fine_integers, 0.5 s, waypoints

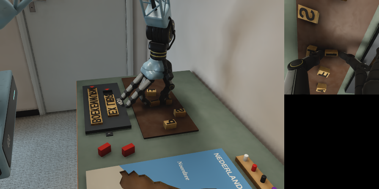R 646 253 31, -4 0 -100, -100 -3 4, 43, tips 0 -34 175, 30 124 157, 0 33 178, -30 124 157. Camera 285 -516 536, 32 81 -50, 93 -37 1
64607,25288,3115,22317,-21723,-521,4346,0,-3417,17540,3034,12436,15700,0,3258,17773,-3034,12440,15731

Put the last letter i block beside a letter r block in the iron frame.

64609,25295,3124,22316,-21737,-514,3491,0,-2989,17540,3034,12236,15900,0,2602,17675,-3034,12340,15831
